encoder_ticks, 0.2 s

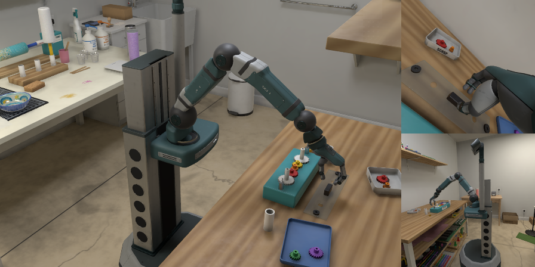R joints 2 28 98 17 0, 676 -9 66, 0 0 -100, 100 -4 0, 32, tips 15 24 124, 24 70 125, 6 70 126. Torso joints 486. Base. Camera 862 -1313 925, -42 77 -48, 88 48 0
2073,2367,3160,2242,2046,32,15,24,124,24,70,125,6,70,126,486,0,0,2048

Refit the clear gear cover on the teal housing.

2072,2378,3164,2227,2047,32,15,23,124,24,71,125,6,70,126,486,0,0,2048
